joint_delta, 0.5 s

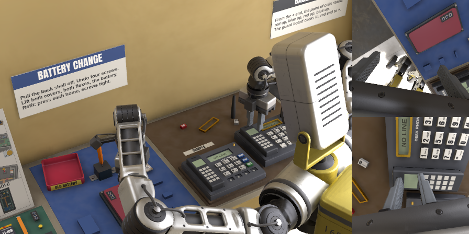R joints 120 60 -110 118 -75 88 -31, 374 -246 76, -1 0 -100, -100 6 1, 28. L joints 132 56 -110 100 -65 101 -111, 410 280 187, 0 0 -100, 45 -89 0, 110. Torso joints 222. Base. Camera -405 1052 1235, 52 -61 -60, -77 -64 -1

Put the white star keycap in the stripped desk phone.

R470550478272453526065500 B500500500
